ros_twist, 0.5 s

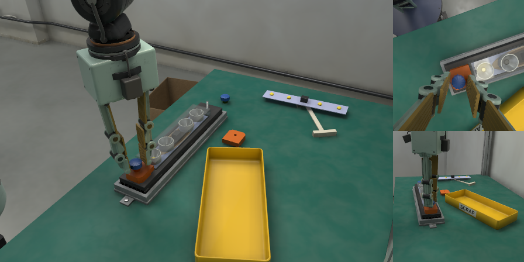R 213 -483 93, 0 0 -100, 88 -47 0, 35. Camera -242 -914 578, 70 42 -57, 49 -87 -4

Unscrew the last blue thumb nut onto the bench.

twist: {linear: {x: 0.000, y: 0.000, z: 0.000}, angular: {x: 0.00, y: 0.00, z: -1.54}}
gripper: {position: 0.035}
